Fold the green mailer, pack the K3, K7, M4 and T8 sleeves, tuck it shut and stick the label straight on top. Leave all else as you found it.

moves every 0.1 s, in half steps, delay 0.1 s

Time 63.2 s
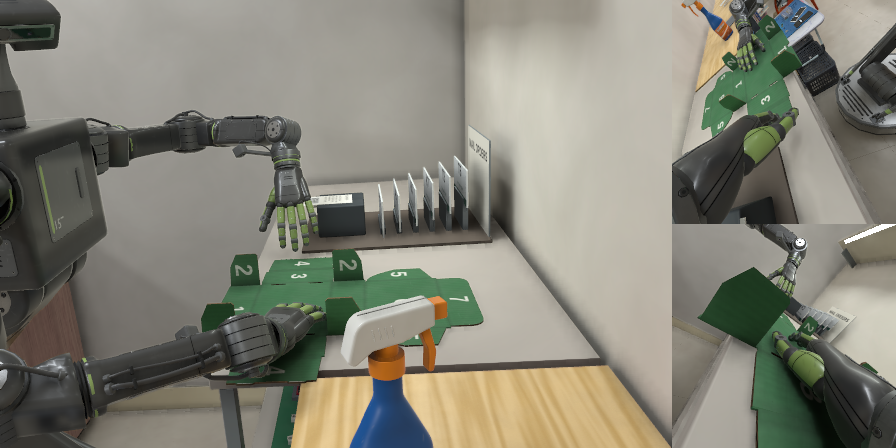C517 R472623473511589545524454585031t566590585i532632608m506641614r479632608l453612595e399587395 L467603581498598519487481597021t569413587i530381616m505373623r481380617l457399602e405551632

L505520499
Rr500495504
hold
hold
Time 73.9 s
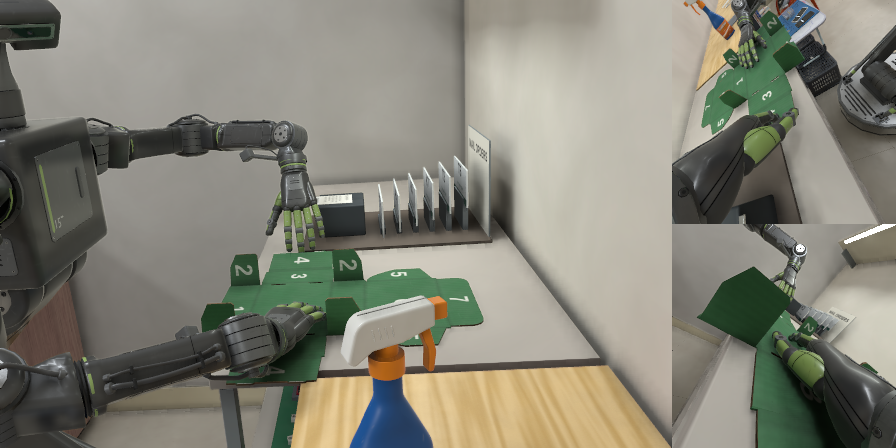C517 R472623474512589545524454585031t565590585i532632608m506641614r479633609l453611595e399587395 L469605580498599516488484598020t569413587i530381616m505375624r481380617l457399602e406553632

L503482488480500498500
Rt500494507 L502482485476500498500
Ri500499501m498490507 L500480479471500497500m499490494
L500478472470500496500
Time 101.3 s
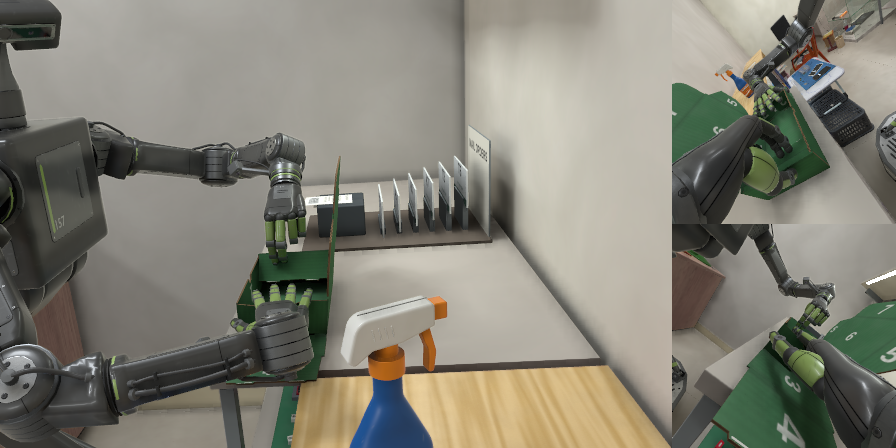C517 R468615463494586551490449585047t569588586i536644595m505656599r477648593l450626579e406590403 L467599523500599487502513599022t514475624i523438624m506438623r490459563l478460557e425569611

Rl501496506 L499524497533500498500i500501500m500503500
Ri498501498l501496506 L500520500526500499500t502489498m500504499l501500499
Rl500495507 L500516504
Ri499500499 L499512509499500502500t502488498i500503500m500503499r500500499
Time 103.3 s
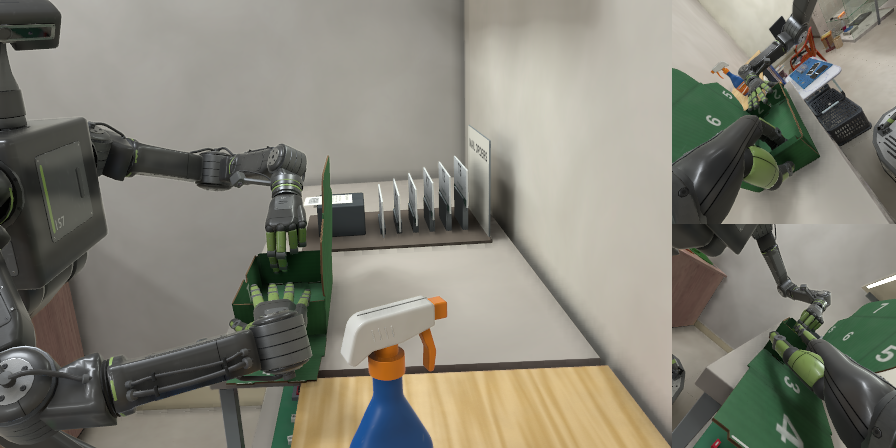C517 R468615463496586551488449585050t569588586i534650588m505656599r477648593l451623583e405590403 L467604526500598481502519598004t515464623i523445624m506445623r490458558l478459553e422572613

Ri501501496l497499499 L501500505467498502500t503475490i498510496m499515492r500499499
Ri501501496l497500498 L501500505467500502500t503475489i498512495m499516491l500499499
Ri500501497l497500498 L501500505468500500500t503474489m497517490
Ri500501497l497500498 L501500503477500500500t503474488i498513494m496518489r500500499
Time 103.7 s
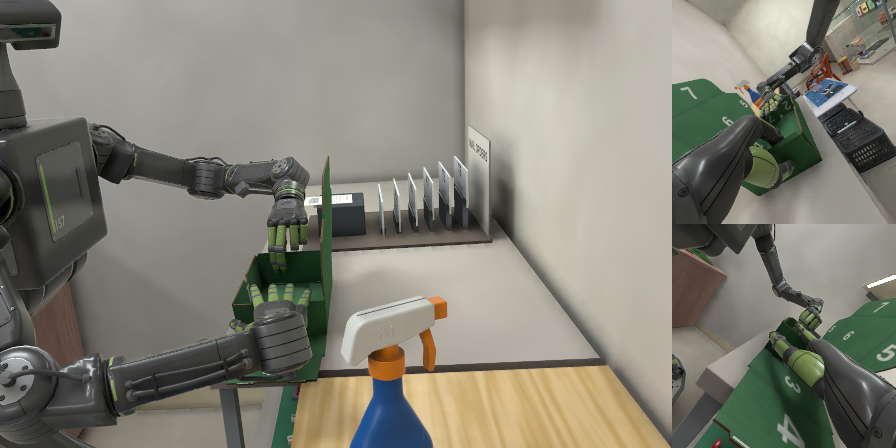C517 R468615463495586551488449585050t569588586i535650587m505656599r477648593l450625580e405590403 L467604527499591458502542591004t515463623i523444625m508444624r490457558l478459552e416578617

Ri500500498 Lt503473488i497514494m497519488
Ri500500498l498500498 Li497515493m499520487
Ri500500498 Lt504472487i497516493m498521486l500500499
Ri500500498 Lt504473488i498515494m499518489r500499499
Ri500500499l498500499 L502500497507500500500t503479492i499512496m499516491
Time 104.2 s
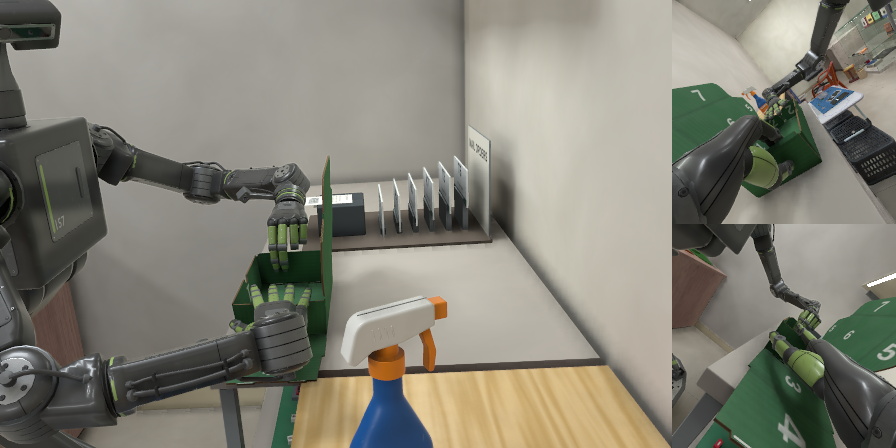C517 R468615463495586551489449585050t569588586i535650587m505656599r477648593l450626578e405590403 L467604527499588453502547588004t514463623i522443625m506443624r490458557l478458552e414581617

Ri500500499l498500498 L501504494522500499500t502483494i500509496m499514491
Ri500500499l498499499 L502508492531500499500t502487496i500508497m501513492
Ri500499499l498499499 L502512492532500500500t502488496i499507497m501512493
Ri500499500 L502518492532498500500t501489497i499505498e529470487
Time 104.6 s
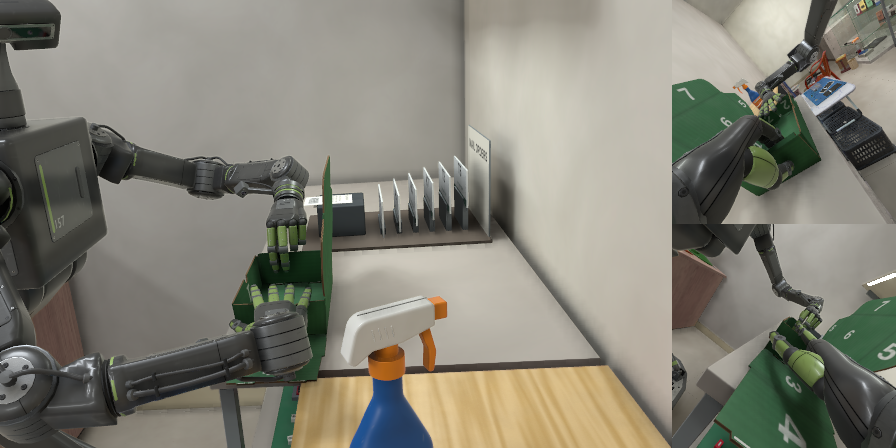C517 R468615463494586551489449585050t569588586i535650587m505656599r477648593l450626578e405590403 L467604527499594465502535594004t514463623i523444624m505444624r490457556l478458551e417577616

L500522493533498498500t500490498i499504499
Ri500499500l499499499 L501526494535500499500i500503499
Rl499500499 L501528494534500501500t501490497m501510495
L502526497524498502500t503486495i500503499m501502501
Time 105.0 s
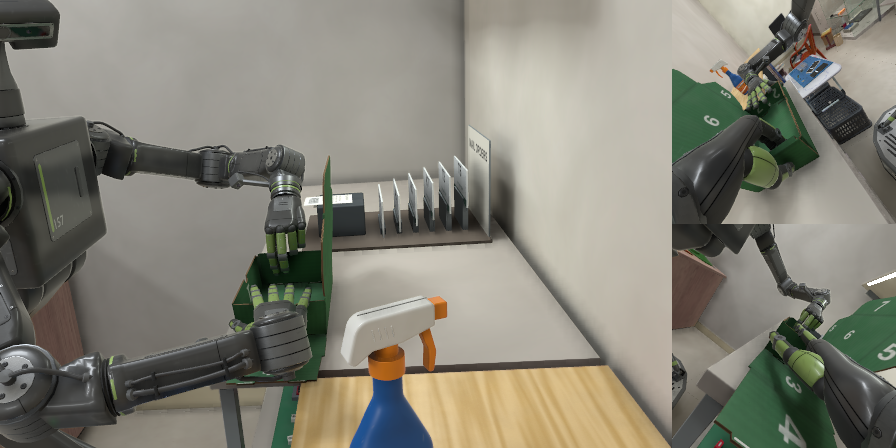C517 R468615463494586551489449585050t569588586i535649588m505656599r477648593l449626578e405590403 L467605526501599487502513599005t514466624i523446624m505446622r490457556l478458551e424570613

L502524501512498503500
hold
Ri500500499l499500499 Li499502499
hold
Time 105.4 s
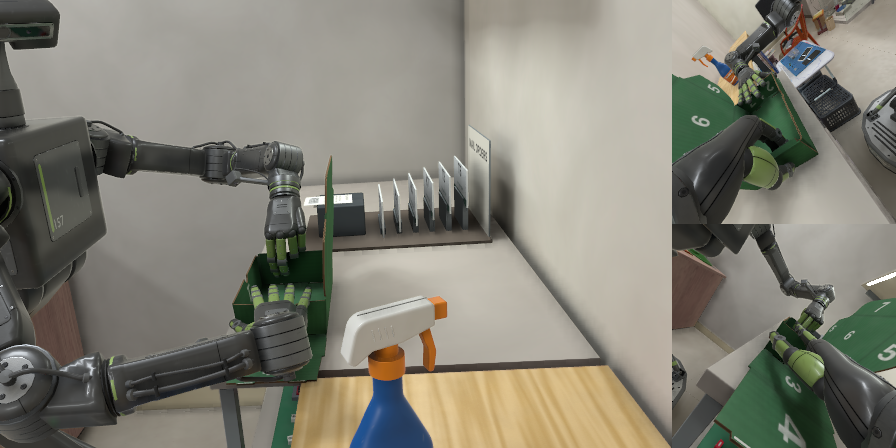C517 R468615463494586551489449585050t569588586i535649589m505656599r477648593l450626578e405590403 L467606526502600498502502600005t515466624i523446624m506446623r490456555l478458551e427568610

L502526501t502487496
L502530501
Ri500500498 L501536503
Ri500500498 L501540503501500505500
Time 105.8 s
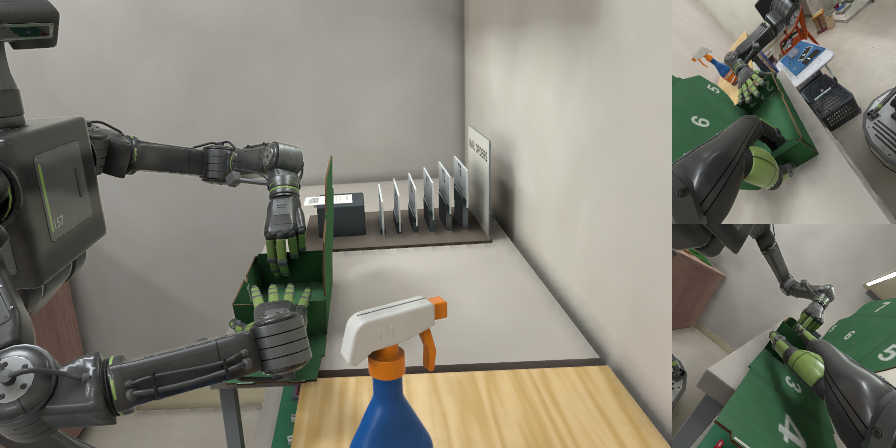C517 R468615463494586551489449585050t569588586i534649589m505656599r477648593l450626578e405590403 L467606526502600498502502600005t515466624i523446624m506446623r490456555l478458551e427568610

Ri500500498
Rl499500499 L501538503
Ri501500498
Ri501500498
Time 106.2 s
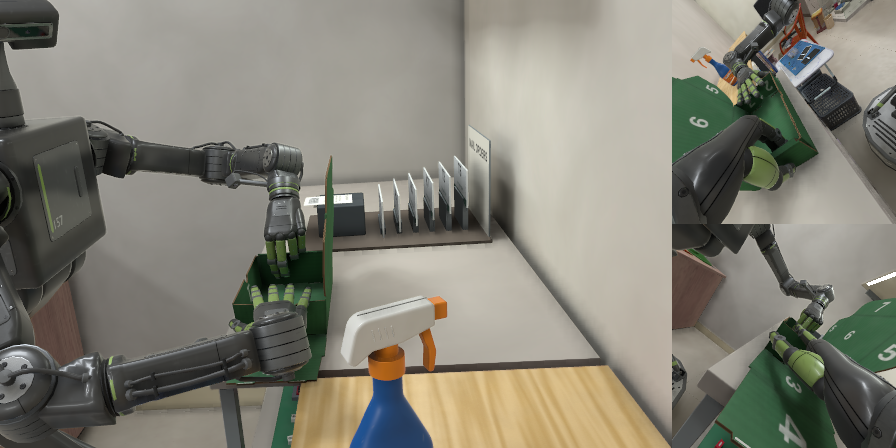C517 R468615463494586551489449585050t569588586i534649589m505656599r477648593l450627577e405590403 L467606525503600498503502600005t515467624i523447623m506446623r490456554l478458551e427568610

Ri501500498 Lt501488497
Ri501500497 L500528504t500495499i500501500m500501500r500500501
L500516504t500501500i500499500m500499500
L500506504t500502500i500497500m500497500
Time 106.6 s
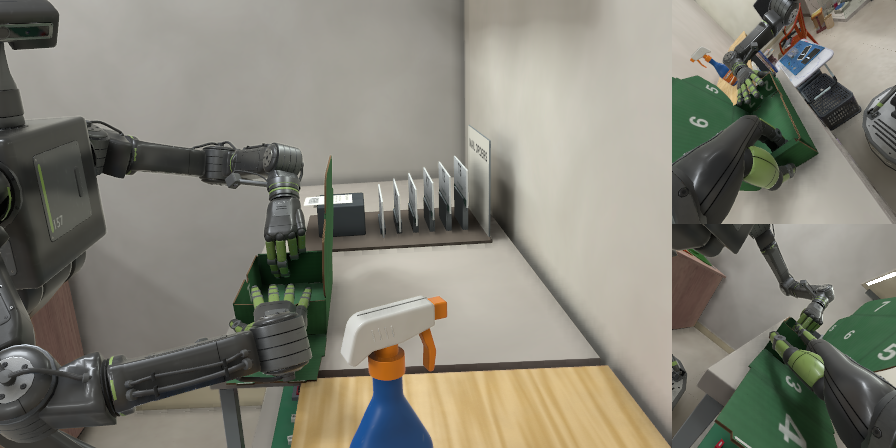C517 R468615463494586551489449585050t569588586i534649589m505656599r477648593l450627577e405590403 L467606525503600498503502600006t515468624i523447624m506446623r490456554l478458551e427568610

L500494504t500504500i500495500m500495500
L501482503t500514499i501484501m500483501r500501502l501501503
Ri501501497l499499500 L501470503t500524500i500477502m500477502r500502506
Ri501501497l498499500 L499462502t500524500i501471502m500473502r500502508l501502506
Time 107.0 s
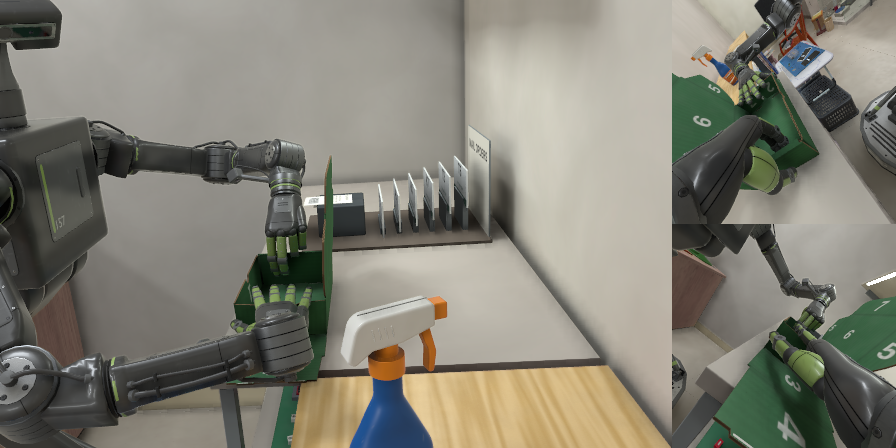C517 R468615463494586551489449585050t569588586i535649589m505656599r477648593l451627577e405590403 L467604526500600498502502600028t515477624i523435624m506434624r490457556l478459552e427568610

Ri501501497 L496454502m500480500r500501505l500501504
Ri501501497l498498500 L493448500498494499500i500489500m500489500r499500503l500500503
Ri500501497 L492446498495486497500r500500502l500500502
Ri500501497l498498501 L493458489490478497500r500500502
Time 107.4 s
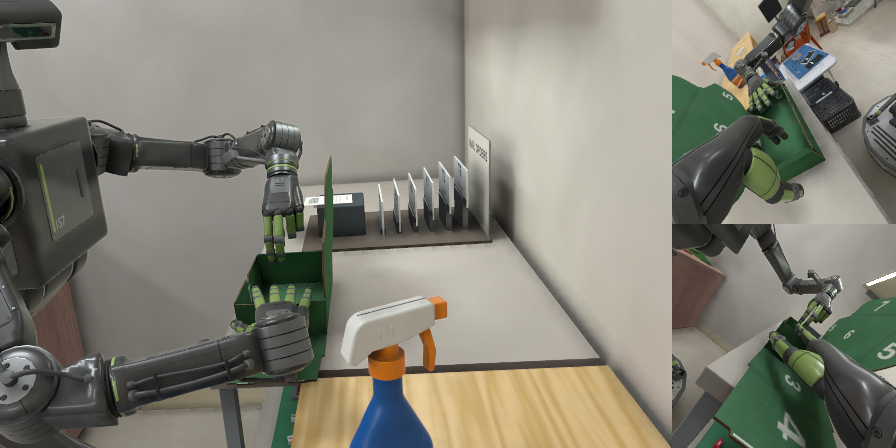C517 R468615463494586551489449585050t569588586i535649588m505656599r477648593l451627577e405590403 L466594526501600497499503600072t515497624i524410626m506410625r490459563l478460557e428564610

Ri500500498l498498501 L492472482486470496500m500499500e486492520
Ri501500498 L491482479484466495500r500501501l501500501e485492522
Ri501500497 L491484479484466495500r500501501e486500517
Ri501501497 L491484476486466496500r500501501
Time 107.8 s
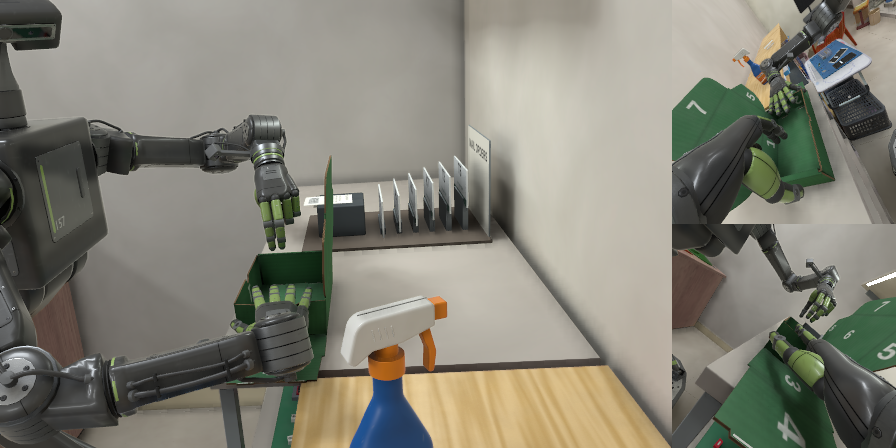C517 R468615463495586551489449585050t569588586i535649589m505656599r477648593l450627577e405591403 L465588522506599488477513596073t515498624i523410626m506409625r490459565l479461559e425562614

Ri501501497l497498501 L491484476486466496500
Ri501501497 L491486476484466495500
Ri501501497 L492486477484466495500
Ri501501497 L494490474488466497500
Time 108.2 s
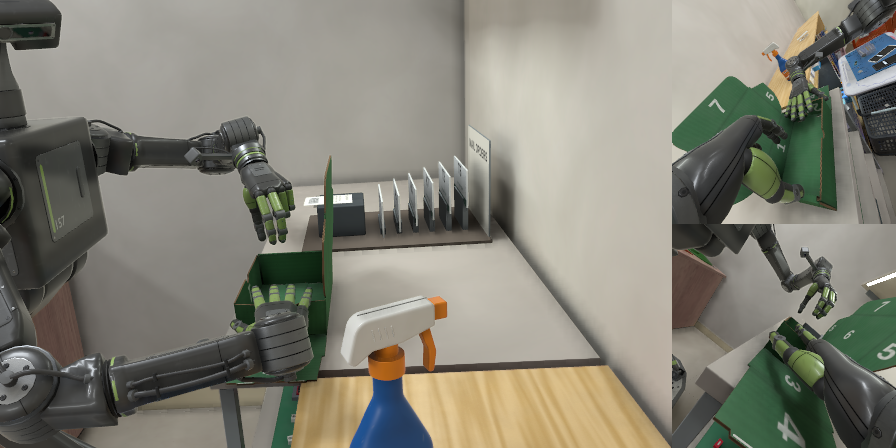C517 R468615463495586551489449585050t569588586i535649589m505656599r477648593l450626578e405590403 L464585516513597480454524586073t515498624i523410626m506409625r490460566l479461559e423563616

Ri501501497 L497498468491466499500
Ri501501497 L508520466503472506500
Ri501501497 L523546465516484516500
Ri501501497l499499500 L532564465526494522500
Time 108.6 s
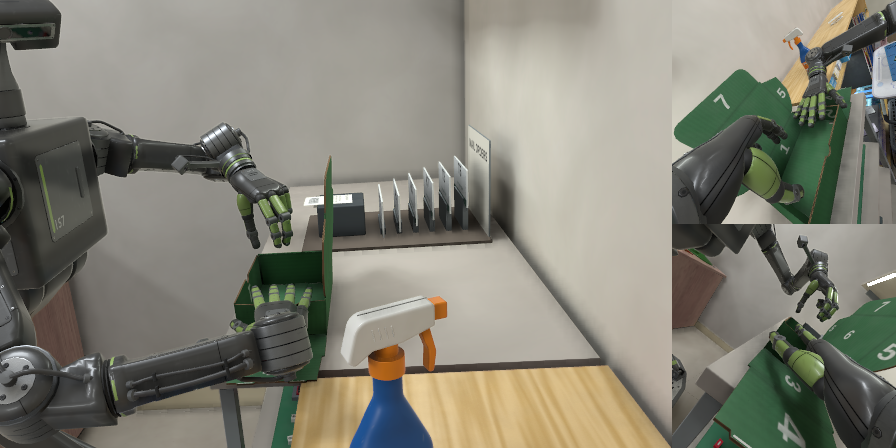C517 R468615463495586551489449585050t569588586i535649589m505656599r477648593l449626578e405590403 L465587509515597482436524573073t515498624i523410626m506409625r490460566l479461559e427566610

Ri501501497l499499500 L534568469528498523500
Ri501501497l499499500 L525566477521500519500
Ri501501497l498498500 L514562487512500511500
Ri501501497 L506558497505500503500
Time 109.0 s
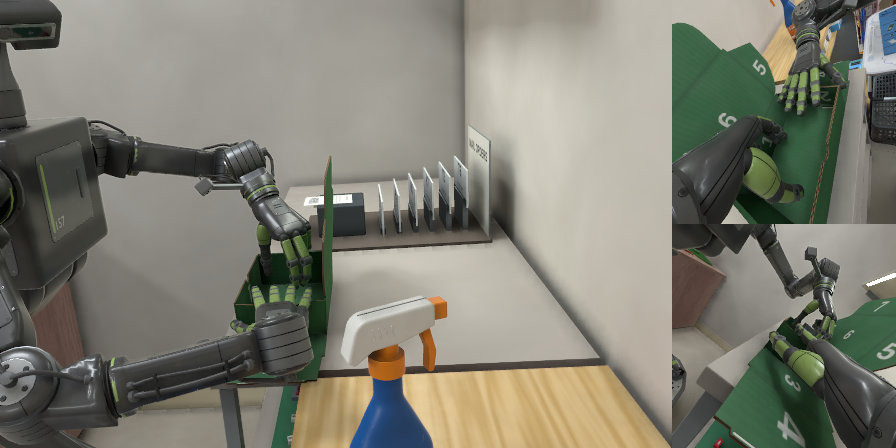C517 R468615463495586551489449585050t569588586i535649588m505656599r477648593l450627577e405590403 L470602504499600499433500574073t515498624i523410626m506409625r490460566l479461559e435567596

L502552501e494518499
L499532502
hold
hold
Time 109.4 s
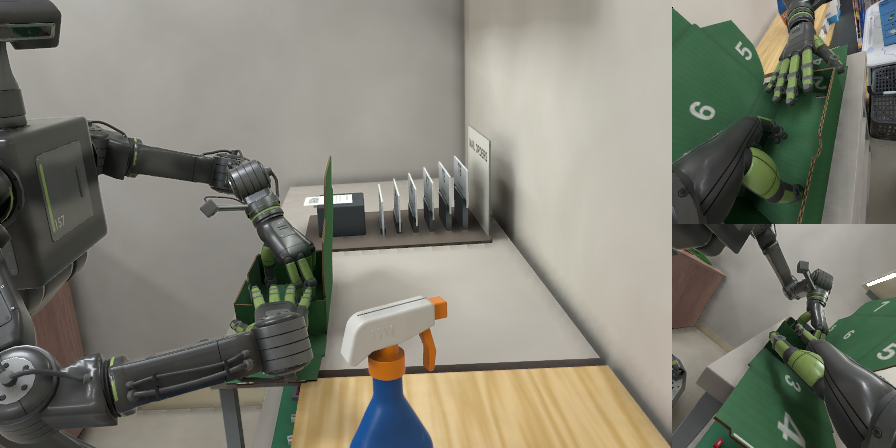C517 R468615463495586551489449585050t569588586i535649588m505656599r477648593l450627578e405590403 L471610504500600500433500575073t515498624i523410626m506410625r490460566l479461559e435571595

hold
L499510502i501499499
L499520502
Ri500501497 L499526502t500499501m501499501
Ri500501497 L498532503t501498501m501498501
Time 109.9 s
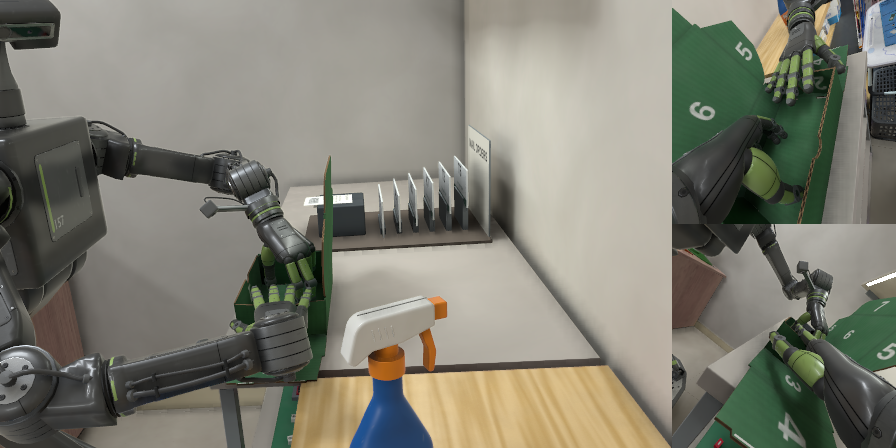C517 R468615463495586551489449585050t569588586i535649588m505656599r477648593l450626578e405590403 L471610504500600500433500574074t515499624i524409625m506411625r490460566l479461559e435571595

Ri501501497l499499500 L497534505t501497501m501497501
Ri501501496l499499500 Lm501496501
Ri501501496l499499500 Lt501496501
Ri502501496l499499500 Lt501495501m501495502
Ri502501497l499499500
R500510500i501498503m500492509r501491511l500497503 Lt501495500m501494502
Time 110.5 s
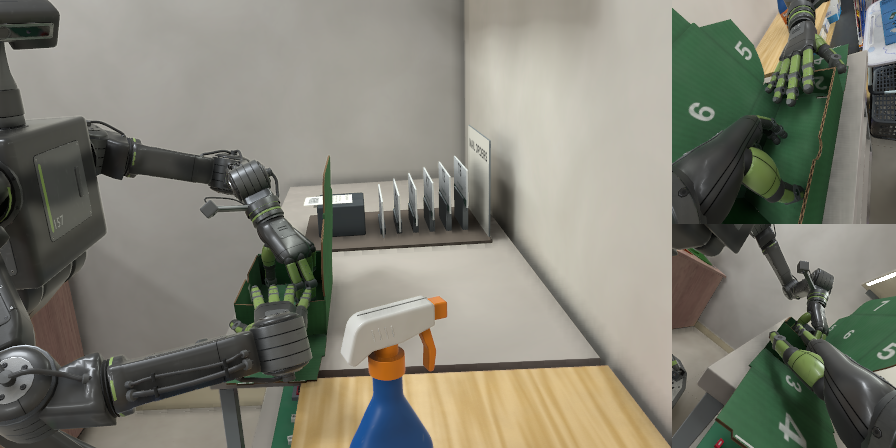C517 R468615463495586551489449585050t569588586i534649588m505656599r477648593l450627578e405590403 L471610503500600501433500574074t515499625i524409625m506411625r490460566l479461559e435571594

R500504500i500497504m500489512r501488513l501497504
R500492500r501490510 Lt501494500m501494502
R497474501i500499501m500494505r501490508 L497532505m501493502
R495462488m500495503r502483511
